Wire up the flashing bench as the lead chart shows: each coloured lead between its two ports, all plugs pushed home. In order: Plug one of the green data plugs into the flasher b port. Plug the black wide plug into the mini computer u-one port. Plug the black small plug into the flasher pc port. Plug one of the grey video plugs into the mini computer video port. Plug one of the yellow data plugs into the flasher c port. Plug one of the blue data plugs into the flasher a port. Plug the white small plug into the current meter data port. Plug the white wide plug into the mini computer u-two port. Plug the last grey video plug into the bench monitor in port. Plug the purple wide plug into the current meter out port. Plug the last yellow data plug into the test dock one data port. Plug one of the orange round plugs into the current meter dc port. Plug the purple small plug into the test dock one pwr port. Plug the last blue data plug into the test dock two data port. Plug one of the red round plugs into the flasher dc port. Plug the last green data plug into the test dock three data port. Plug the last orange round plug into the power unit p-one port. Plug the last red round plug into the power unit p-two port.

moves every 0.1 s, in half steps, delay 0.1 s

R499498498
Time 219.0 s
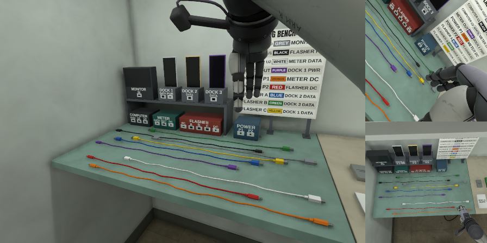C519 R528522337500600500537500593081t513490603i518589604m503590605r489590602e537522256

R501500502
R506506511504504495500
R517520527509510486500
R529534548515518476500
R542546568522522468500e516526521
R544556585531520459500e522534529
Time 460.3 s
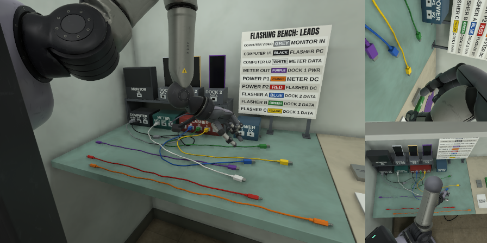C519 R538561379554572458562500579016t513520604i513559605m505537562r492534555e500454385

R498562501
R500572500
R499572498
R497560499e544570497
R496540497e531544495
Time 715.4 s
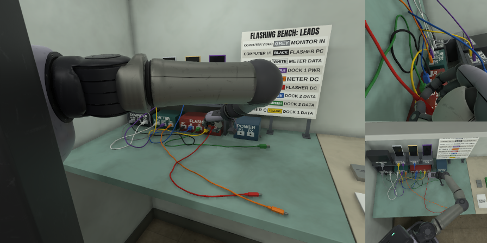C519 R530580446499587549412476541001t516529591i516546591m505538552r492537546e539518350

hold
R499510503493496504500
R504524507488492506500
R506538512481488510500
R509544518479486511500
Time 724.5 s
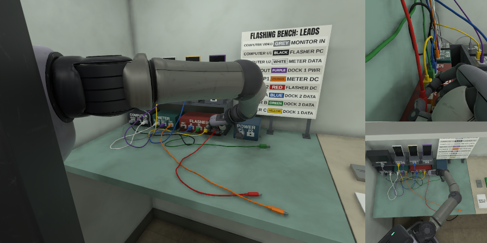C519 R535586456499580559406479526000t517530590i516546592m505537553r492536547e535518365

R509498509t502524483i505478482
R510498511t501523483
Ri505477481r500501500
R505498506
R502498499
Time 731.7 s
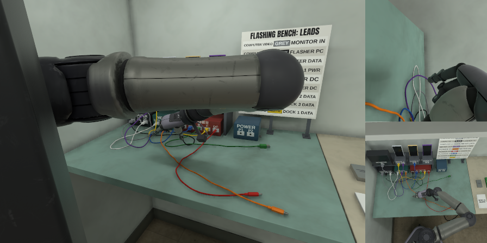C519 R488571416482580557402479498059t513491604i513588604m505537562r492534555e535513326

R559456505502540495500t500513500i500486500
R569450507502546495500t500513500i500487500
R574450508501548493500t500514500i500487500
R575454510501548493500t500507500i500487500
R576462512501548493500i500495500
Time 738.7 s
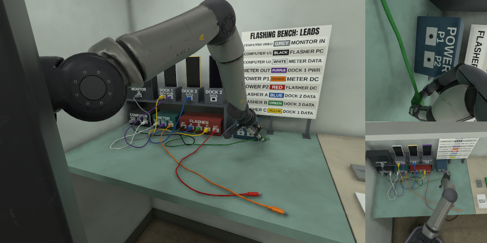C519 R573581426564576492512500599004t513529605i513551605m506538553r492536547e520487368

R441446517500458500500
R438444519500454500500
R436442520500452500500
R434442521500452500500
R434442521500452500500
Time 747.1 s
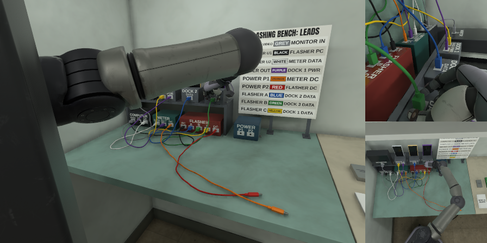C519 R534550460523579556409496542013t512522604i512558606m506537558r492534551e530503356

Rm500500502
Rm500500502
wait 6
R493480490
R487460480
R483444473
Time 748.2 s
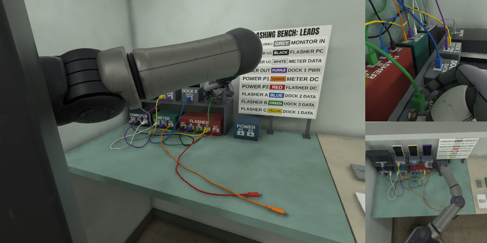C519 R534550460523579556409496542013t512522604i513558606m506537562r492533555e531503356

R482442471e501466468
R487458480e499472480
R492478489
hold
hold
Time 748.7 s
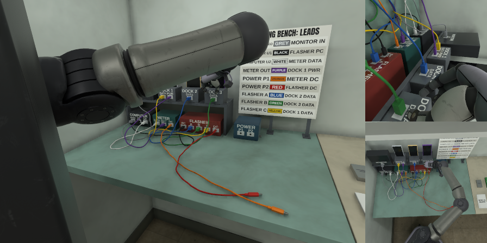C519 R531541455523579556409497542013t512522604i513558606m506537562r492533555e531497351

hold
Rt500498500i499501500
Rt500492501i499509501
Rt500481502i499520501
Rt500473500i500527499
Rt501474498i501523497
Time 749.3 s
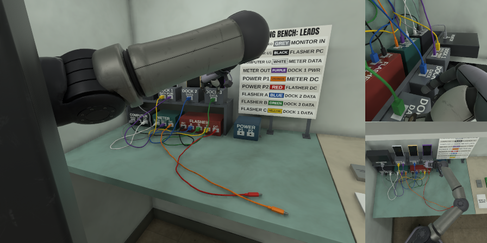C519 R531541455523579556409496542031t512511606i512571607m506537562r492533555e531497351

hold
hold
hold
hold
R497494499
R497480499e501486502
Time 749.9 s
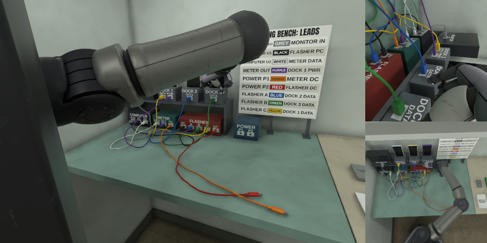C519 R531541455523579556409496542060t513489603i513587604m506537562r492533555e531497351

R499462498e501466502
R499444498e501450502
R497434499e499442503
R497432499e499444503
R497440499e499448503
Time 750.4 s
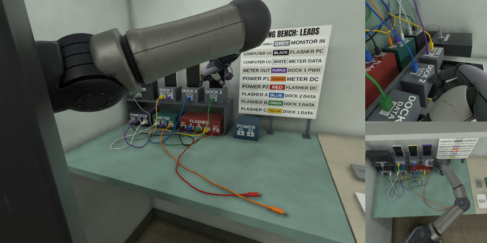C519 R531534455523579556409496542060t513489603i513587604m506537562r492533555e531490350

R497448499e501452502
R498460501e502454504
Re501468506
hold
R497498499
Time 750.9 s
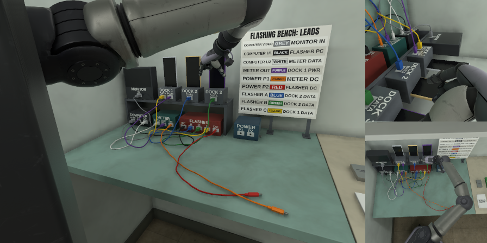C519 R531524455523579556409496542060t513489603i513587604m506537562r492533555e531480351

hold
hold
hold
B502502494
B507507479
B514514461
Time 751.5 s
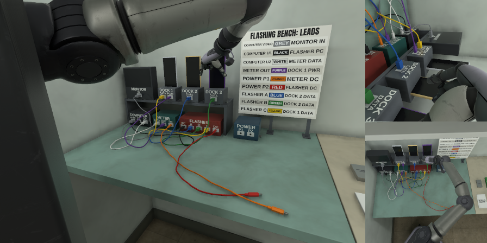C519 R533524454523579556410496543060t513489603i513587604m506537562r492533555e531480350

B519519445
B523521436
B523522434
B522521438
B517517449
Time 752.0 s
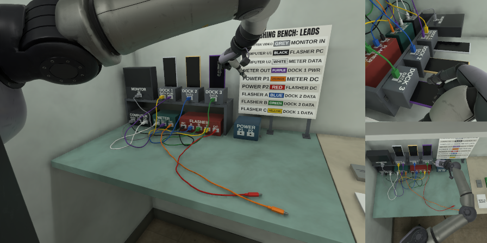C519 R548524437535579550420496560060t513489603i513587604m506537562r492533555e526479337

B512511465
B505505484
hold
hold
hold
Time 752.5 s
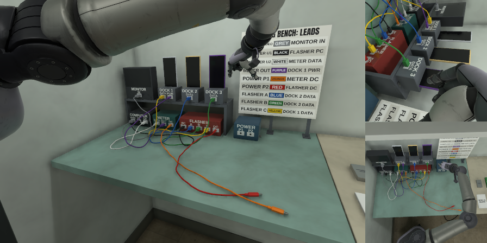C519 R555524429539579547426496567060t513489603i513587604m506537562r492533555e523480329

hold
hold
hold
hold
R496510484498508501500t500504501i500496501
R494520467498518501500t500509500i500490496
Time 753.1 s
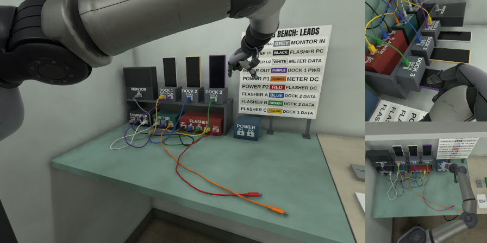C519 R554524429539579547426496567060t513489603i513587604m506537562r492533555e523480329

R493534443496530502500t500512495i500488491
R492546425497538504500t500514489i500490489
R493554413496544505500t500512487i500491488
R493558409496548505500t500512491i500490494
R492558407494550505500t501511495i501490496
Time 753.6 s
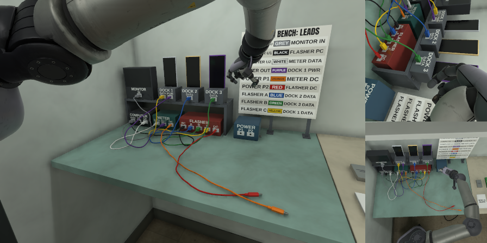C519 R554531418546581538440497580035t513506595i513571595m506537562r492533555e520473320

R492558407494550505500t501511498i501490499
R492558407495550507500t501505499i501495500
R492560407497550506500t500502500i501495500
R492560407497550506500
R495560408497550506500i500498500
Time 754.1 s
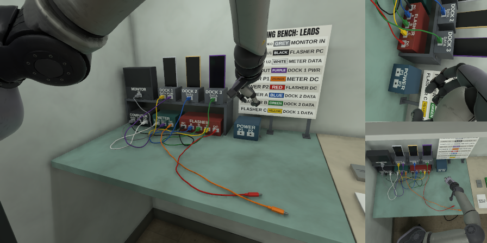C519 R553543399552584518471498596017t514518590i514559592m506537562r492533555e513462316

R495558408497548506500t500503500
R495558408498548505500e495490507
R494560406498548505500t500501499i500498499e500498504
R494560406498550505500t500505498i501494498m500500498r500501498e505506504
R494560406498550505500t500501499i500498499m499500500r500501500
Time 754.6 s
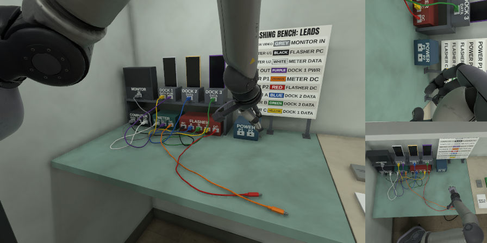C519 R553555380551586499505498600014t514520591i514557591m506537562r492533555e511457317

R495560408499550507500t501505499i501496499m500500498r500500499
R495560408499550507500t500499501i499504501m500500501r500500501
R495560408499550507500t500499501m500500501
R496560410501548506500r500500501
R496560414501544506500
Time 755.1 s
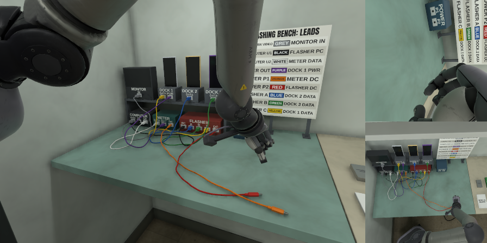C519 R552568360543589483538499592011t514523590i515555591m505537562r492534555e513461317

R496560432500536504500
R497556452499526503500
R498540474
R498520488
R498504496500502500500
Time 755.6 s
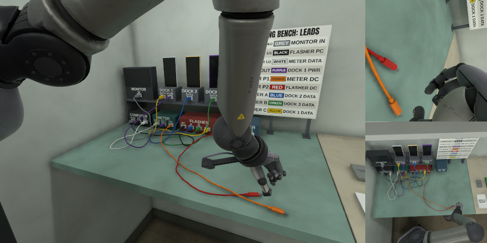C519 R552580347535590474559500581012t514522590i514557591m505537562r492534555e517468317

R496500500
hold
hold
hold
R504514498500498500500
R508530494500494500500t500503499i500498499m500500499r500500499
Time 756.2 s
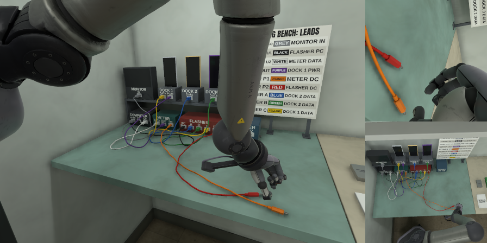C519 R552580346535590474560500580012t514522590i514557591m505537562r492534555e517469317

R510548493500492500500t500501500i500500501m500500501r499500500
R510554493500492500500t501504499i501497499m500500499r500500499
R505550497t501507498i501493498m500500497r500500498
R502540499t500499500i500499500m500500501r500500501
Rm500500501r500500501
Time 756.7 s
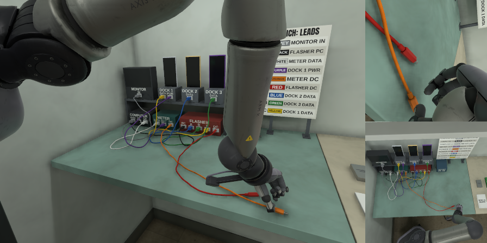C519 R554589345536590475556500583007t515526589i515554590m505537561r492534554e520476318

hold
R498502501t500498501
hold
Ri500501500
hold
hold
Ri500501501
R500500500
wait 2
Rt500504500i500497501
Rt500505500i500496501
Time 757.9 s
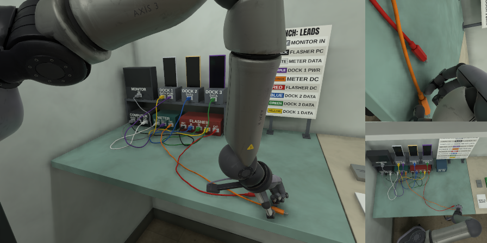C519 R554592345536590476556500583010t514523590i515555591m505537562r492534555e521479320

Ri500495500
Ri500495500
Ri500495500
Rt500501500i500495500
Rt500496500i500495500
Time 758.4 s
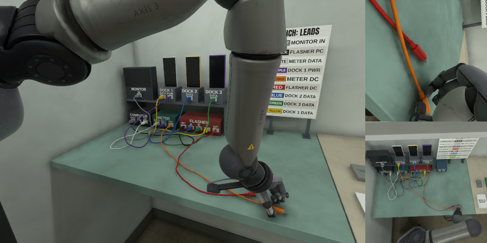C519 R554592345536590476556500583003t514528590i515550591m505537562r492534555e521479320

Rt500498500i500499500
Rt500502499i500498499
Rt501507497i501496497m500500497r500500497
Rt501509496i501493496
R498496501
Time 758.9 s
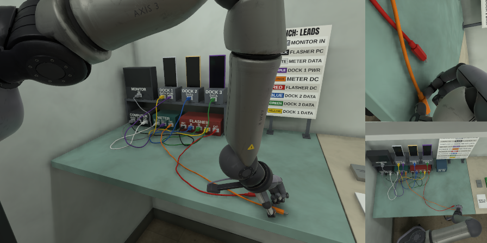C519 R554592345536590476556500583002t514528590i516547591m505537562r492534555e521479320

R498490501t501505498i501495498m500500497r500500498
R498482501t500502499i500497499r500500498
R498474501m500500497r500500498
R496472502m500500497r500500498
R496472502t500503499r500501498
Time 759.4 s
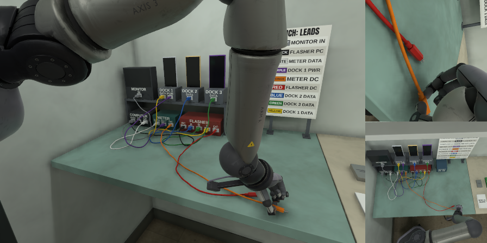C519 R554590345536590475556500583001t515528590i516547591m505537557r492534551e521477319

R498474501
R499478503
hold
hold
R498496501
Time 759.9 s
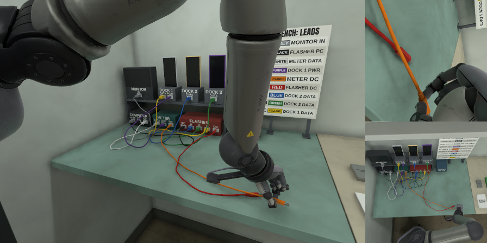C519 R554586345536590475556500583001t514528590i516547591m505537555r492535549e519473317

hold
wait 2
R498474501
R497452506500496500500
R489440526500486500500
R479446551500472500500
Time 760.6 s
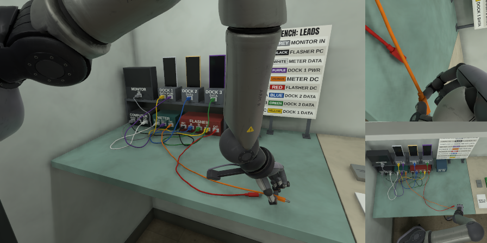C519 R554582345536590475556500583001t514528590i516547591m505537555r492535549e518471316

R472466571500460500500
R469484584500454500500
R466498590500450500500
R464502591500450500500
R466504590502450499500
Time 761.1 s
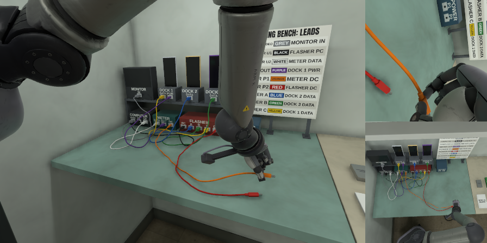C519 R549576358541590485534501594001t514528590i516547591m505537555r492535549e516466316

R468504585502454499500
R473504573502460499500
R478502557500468500500
R485500537500480500500
hold
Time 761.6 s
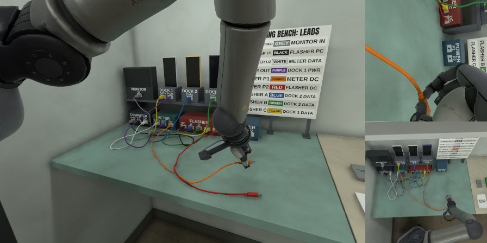C519 R543577374544590498504500600001t514528590i516547591m505537555r492535549e518470319

hold
hold
hold
B500499500
B498491500
B495477500
